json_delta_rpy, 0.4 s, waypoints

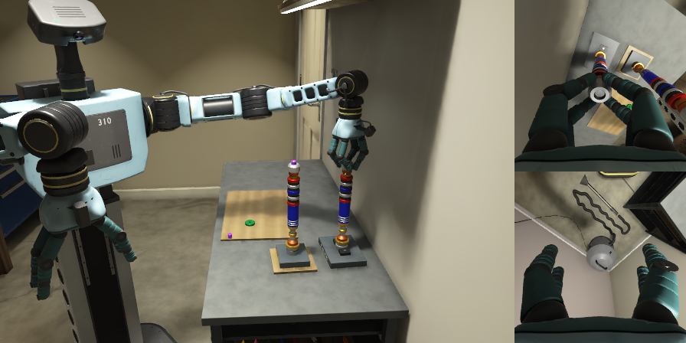R 529 -173 313, 0 0 -100, 0 100 0, 112, tips 19 -66 131, 19 66 131, -19 66 131, -19 -66 131. L 518 539 293, 2 0 -100, -27 -96 -1, 6, tips 20 9 129, 19 -13 130, -19 -12 129, -19 12 129. Base. Camera 1080 -300 658, -70 62 -36, 67 74 -2

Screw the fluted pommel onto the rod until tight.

{"right": {"position": {"x": 0.7, "y": 0.6, "z": -0.2}, "rotation": {"roll": 0.0, "pitch": 0.1, "yaw": 0.0}}, "left": {"position": {"x": 0.6, "y": 0.0, "z": -6.6}, "rotation": {"roll": 0.0, "pitch": 0.8, "yaw": -6.6}, "grip": 0.00, "thumb": {"thumb_x": -0.9, "thumb_y": -7.4, "thumb_z": -2.9}, "index": {"index_x": 0.0, "index_y": 17.2, "index_z": -8.0}, "middle": {"middle_x": 0.0, "middle_y": 13.7, "middle_z": -5.9}, "ring": {"ring_x": 0.0, "ring_y": -14.0, "ring_z": -6.0}}, "base": {"forward": -0.1, "left": -0.1, "turn_left": 0.0}}
